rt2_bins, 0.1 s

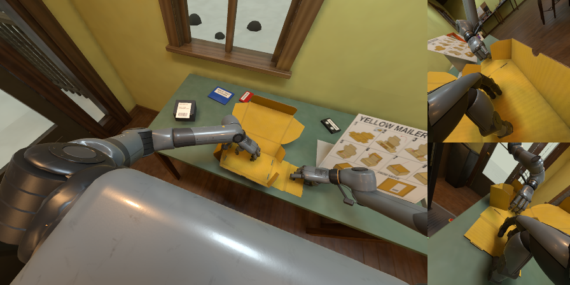R 430 -293 4, 1 14 -99, 7 99 14, 27, tips 17 16 108, 27 76 109, 6 44 75, -13 40 67. L 459 -19 18, 1 -1 -100, -1 100 -1, 63, tips 18 -4 123, 27 -82 124, 6 -84 124, -16 -87 121. Base. Head 21 60. Camera 106 24 695, 47 18 -87, 36 -93 0

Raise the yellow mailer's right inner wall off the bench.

0 128 131 128 128 128 128 185 128 128 128 128 128 128 128 128 128 128 128 128 128 128 128 128 128 128 91 128 128 128 128 128 128 128 128 128 128 128 128 128 128 128 128 128
